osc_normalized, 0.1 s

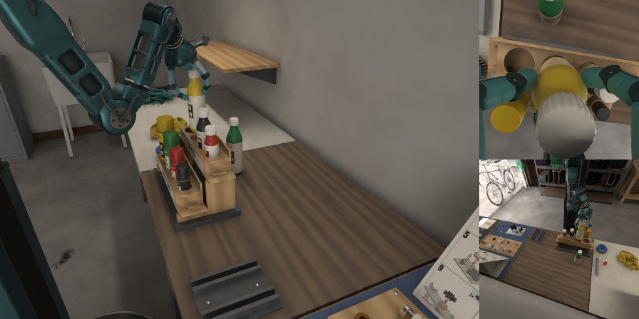R 437 226 338, 30 3 -95, -21 -97 -10, 48, tips 0 -32 152, 29 16 152, -28 16 151. Base. Camera 306 -741 619, 24 85 -47, 96 -28 -1

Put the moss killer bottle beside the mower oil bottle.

[0.001, 0.001, -0.039, 0.006, -0.003, 0.000, 0.55, 0.000, 0.000, 0.000, 0.000, 0.000, 0.000, 0.000, 0.000, 0.000, 0.000, 0.000, 0.000]
